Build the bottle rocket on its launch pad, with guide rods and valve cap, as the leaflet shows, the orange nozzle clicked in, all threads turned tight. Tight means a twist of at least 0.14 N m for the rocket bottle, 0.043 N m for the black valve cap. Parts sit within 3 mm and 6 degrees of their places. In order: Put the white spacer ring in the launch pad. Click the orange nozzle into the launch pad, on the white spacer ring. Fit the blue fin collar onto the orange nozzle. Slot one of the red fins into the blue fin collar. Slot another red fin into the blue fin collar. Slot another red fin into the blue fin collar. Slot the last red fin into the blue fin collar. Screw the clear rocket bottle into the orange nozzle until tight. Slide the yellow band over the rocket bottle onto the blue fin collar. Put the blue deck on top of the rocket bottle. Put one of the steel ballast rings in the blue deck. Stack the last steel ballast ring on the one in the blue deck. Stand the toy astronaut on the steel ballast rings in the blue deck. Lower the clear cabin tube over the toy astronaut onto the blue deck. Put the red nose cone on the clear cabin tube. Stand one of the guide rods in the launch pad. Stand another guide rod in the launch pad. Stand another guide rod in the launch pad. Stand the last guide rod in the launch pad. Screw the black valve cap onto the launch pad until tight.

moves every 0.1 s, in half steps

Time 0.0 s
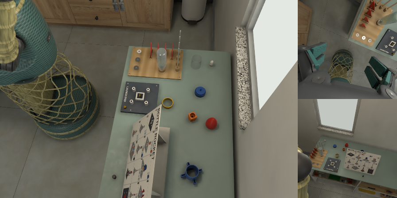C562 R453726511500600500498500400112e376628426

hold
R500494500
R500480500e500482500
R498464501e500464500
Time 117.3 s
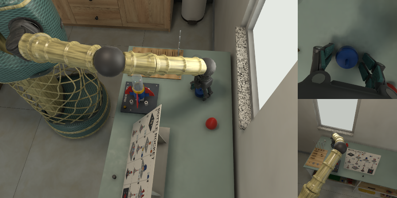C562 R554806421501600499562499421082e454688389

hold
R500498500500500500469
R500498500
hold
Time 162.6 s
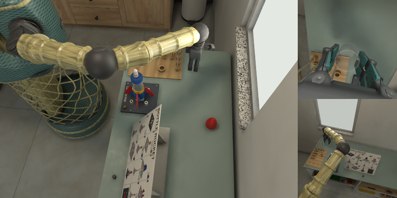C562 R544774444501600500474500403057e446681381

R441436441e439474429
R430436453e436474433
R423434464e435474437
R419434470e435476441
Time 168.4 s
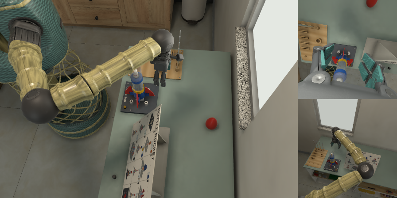C562 R506743407500600499474499403082e405678341

R593546468e552506531
R591546464e552510531
R588546461e553512533
R587546457e554514535
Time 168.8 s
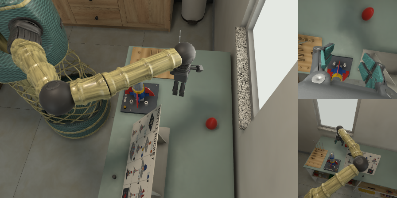C562 R526753399500600499474499403082e417680349

R586546453e551518534
R583546450e551524534
R581546446e552528536
R579546445e555532539
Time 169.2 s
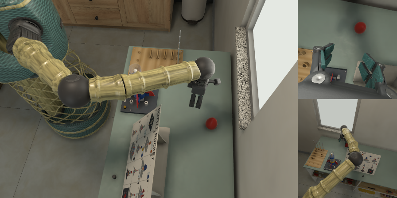C562 R544764388500600500474500403082e429685357

R579546445499500498500e556538543
R577546445e557546547
R566550451
R551554462
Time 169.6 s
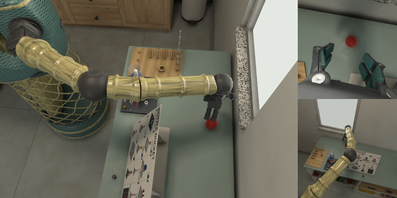C562 R561774376499600500474500403082e442695368

R529546480
R510536492
R500522500
R498510501
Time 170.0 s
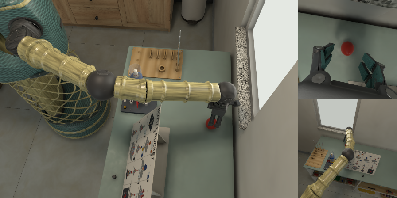C562 R564783373500600500474500403082e446700371

R501504502
hold
hold
R498496501
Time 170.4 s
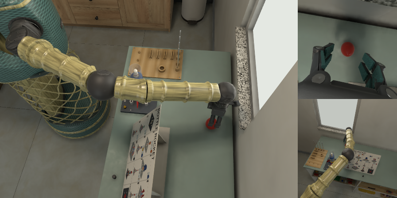C562 R565783374500600499474499403082e446700371

hold
hold
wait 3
R496512501
R494528500
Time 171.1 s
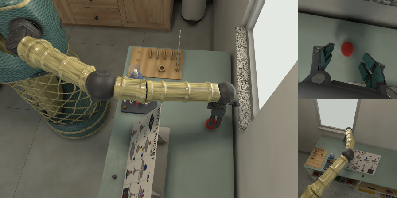C562 R565783373501600499474500403082e446700371

R496540499502500499500
R498546501e503524497
R498550501e506528498
R498548501e506526500
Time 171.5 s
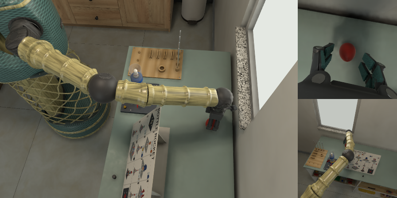C562 R564794373501600500474500403082e447705370

R498544501e504524501
R501538502
R499528503
R499514503
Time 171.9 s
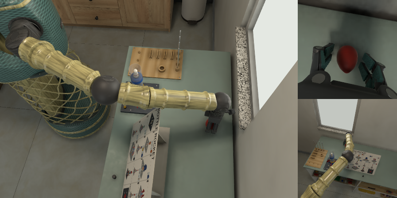C562 R564803373501600500474500403082e448709371

R498504501
hold
R501500502500500500469
hold
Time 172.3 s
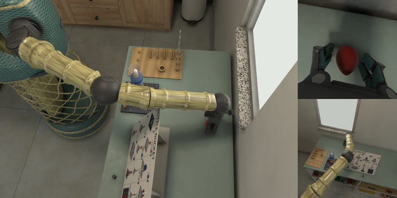C562 R564804373501600500474500403082e448710371

hold
hold
R498500501
hold
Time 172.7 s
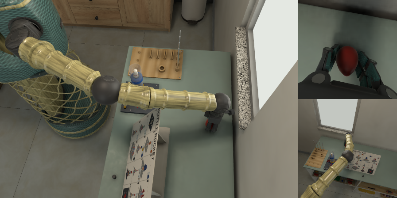C562 R564804373501600500474501403056e448710371

R498498501498500501491
hold
hold
hold
hold
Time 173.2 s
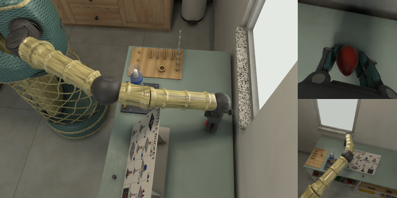C562 R564804373500600500474500403056e448710371

R499482503
R493464504
R478444511
R460434519
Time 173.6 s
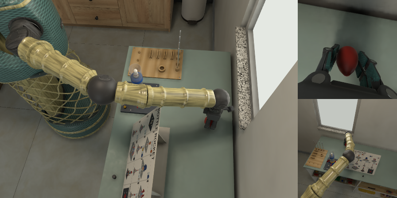C562 R561796375501600499474500403056e446705369

R442430528e443448447
R429430534
R425430533
R423428536
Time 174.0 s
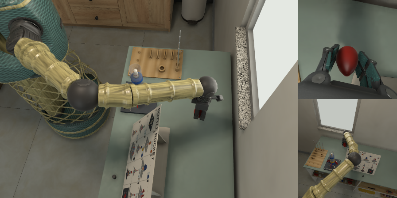C562 R546781381502600499474500403056e433693357

R423428536e439466455
R425430535e442474458
R425432535e443476462
R425432535e445478466
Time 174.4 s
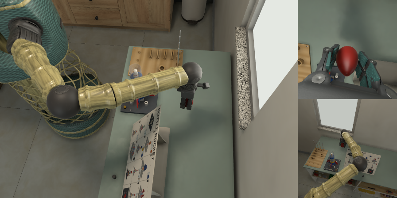C562 R532768388502600499474500403056e419686348

R423430536e445484467
R423428536
R423430536
R423430536
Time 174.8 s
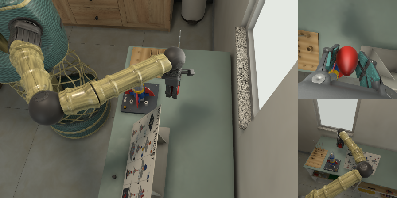C562 R513751396502600499474500403056e407683341

R425430535
R425430535e459498478
R425430535e464502480
R425430535
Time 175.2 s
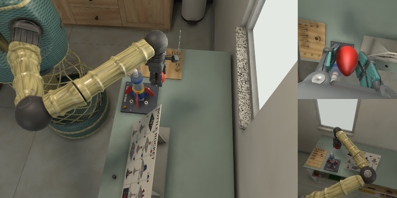C562 R497736403502600500474500403056e397682335

R423430536
R423430536
R425432535
R429440534
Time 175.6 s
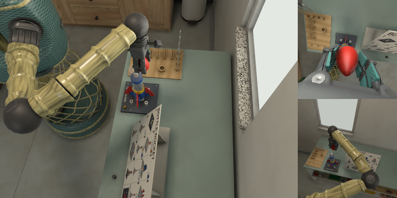C562 R480721411502600500474500404056e390680333

R440468528e485504492
R455500523
R477530512
R491544505
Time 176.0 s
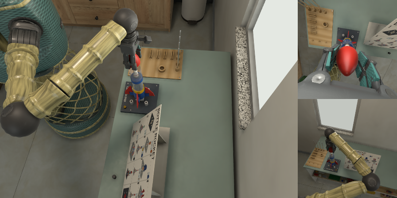C562 R472723414501600500474500404056e387682331

R497542503
R499534503
R501522502
R500512500
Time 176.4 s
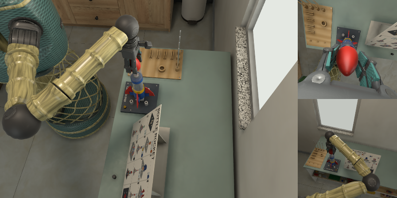C562 R472729415500600500474500404056e387685330

R498504501
hold
hold
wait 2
R501500502
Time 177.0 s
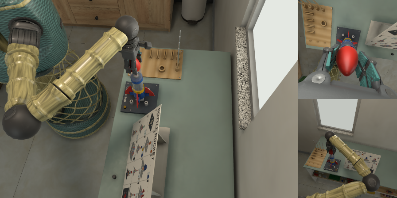C562 R472730414500600500474500404056e387686330

R503504501504500499500
R503508501504500501500
R500510500
R501510502
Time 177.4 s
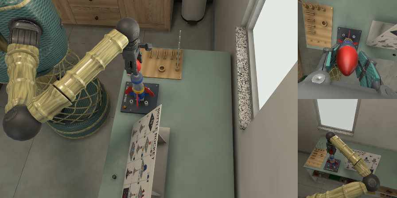C562 R472732414500600502474502404056e387687329

R499510503
R499508503
R498506501
hold
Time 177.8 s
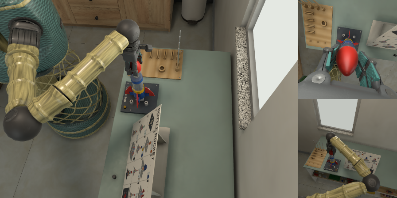C562 R472733415500600502474502404056e387688329

R499502503
hold
hold
hold
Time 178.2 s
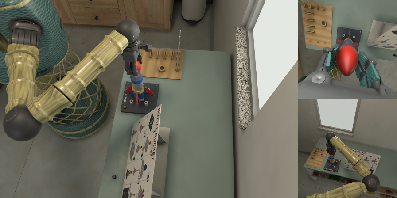C562 R472733415500600502474502404056e387687329

R500502500500500500510
hold
R498500501500500500510
hold
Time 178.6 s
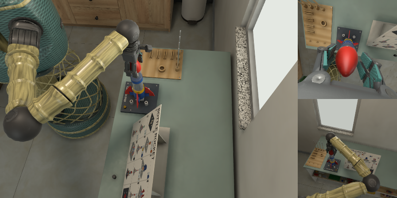C562 R472734414500600502474502404072e386688329

hold
hold
R501490502
R501474502
R499454503
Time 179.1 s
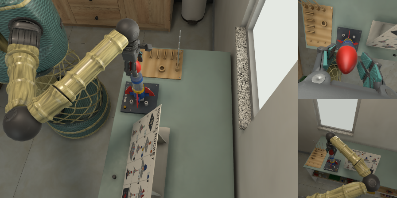C562 R472731414500600502474502404072e386687329

R499440503e499484504
R499436503
R500436500
R499436496502492499460
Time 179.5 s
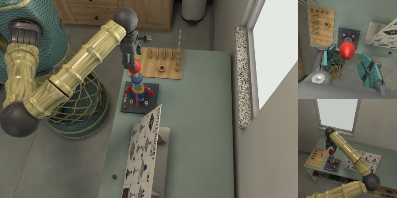C562 R472718414501600502474502404072e386682331

R497440490506480498460
R496458480508464498460
R497482472511448496472
R497506465515438493500
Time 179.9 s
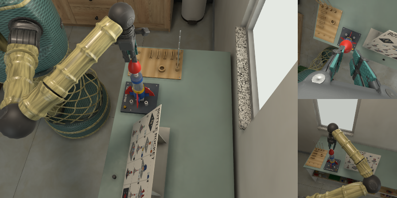C562 R471709410501600508500508400024e383685329

R495518464513434489500
R493522465513434487500e483580474
R493522465515434487500e484586476
R495526464514436485500
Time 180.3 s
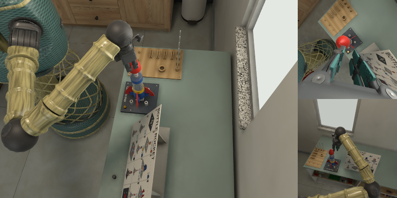C562 R470712403503598519543516411024e379702323

R495526464513438481500
R493528465512436479500
R493534466512436479500
R495548466512438477500
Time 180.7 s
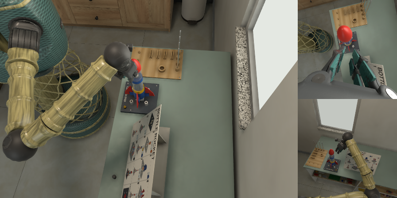C562 R469720394505595532585513449024e372716319

R495564466511440475500
R494582470510450478500
R498594482507466483500
R499602492503480491500
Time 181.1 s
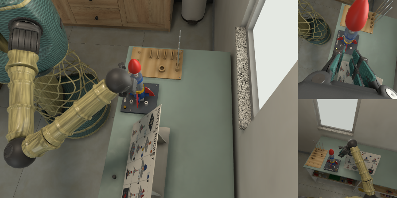C562 R468734387506591540598502482024e364733318

R498604501
R497604505
R497602505500500500500
R499600504
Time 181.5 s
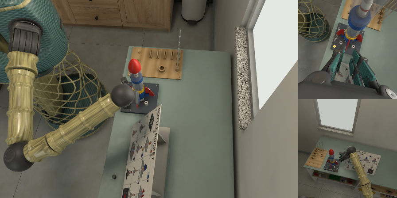C562 R468761387505591542599500488024e359741318

R499596504
R499578503
R499554503
R500534500
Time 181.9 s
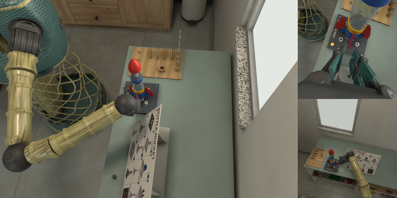C562 R468778387505591542599500488024e355745318

R500516500
R500508500
hold
hold
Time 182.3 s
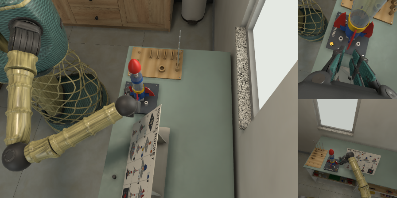C562 R468781387505591541599500488024e354746318

hold
hold
hold
R499496504
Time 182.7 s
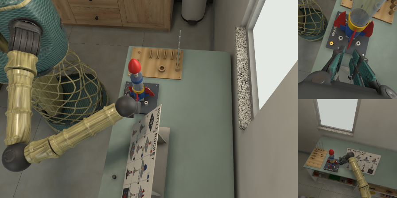C562 R468781387505591541599500488024e354746318

hold
hold
hold
hold
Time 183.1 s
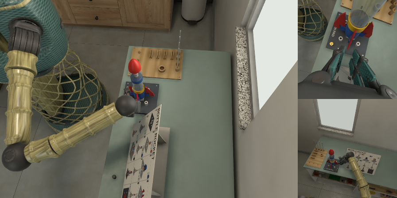C562 R468781387505591541599500488024e354746318

R501510510
R503522522
R503526528
R504528530
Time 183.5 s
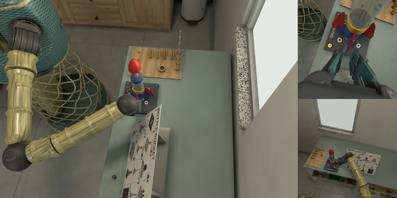C562 R469785390505591541599500488024e356744318

R502528531
R504528530
R502526527
R503522522
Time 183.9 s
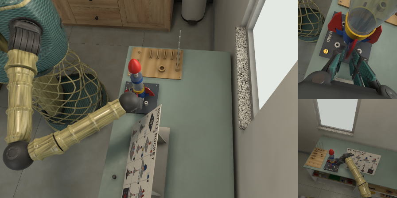C562 R470791397505591541599500488024e359739317

R501516516
R501508510
R499502504
hold
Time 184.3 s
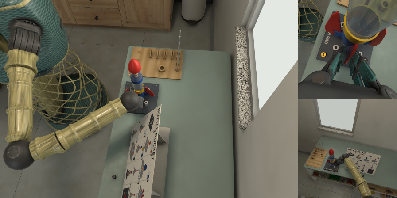C562 R470794399505591541599500488024e361738317

R498498501500500500485
R501498502
hold
hold
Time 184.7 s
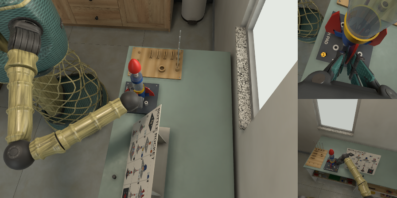C562 R470794399505591541599500488010e361738317

R498500501500500500497
hold
hold
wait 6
R500500500500502500500
